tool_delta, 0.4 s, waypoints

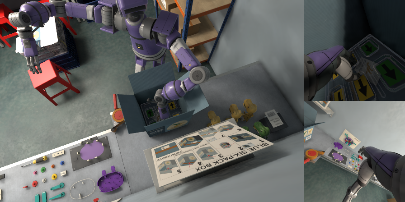R -679 782 537, -7 99 -16, 18 -14 -97, 96, tips 15 -36 106, 21 130 107, 4 130 109, -13 131 104. L -17 1233 330, -3 99 14, -28 -14 95, 30, tips 15 -24 124, 22 -69 126, 4 -69 125, -12 -68 122. Base. Camera 2097, -7 94 34, 100 8 0

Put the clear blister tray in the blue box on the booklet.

R500500500t500500500i500501500m500500500r500500499 L500496526500500500485t500488498i500506499m500504499r500502500
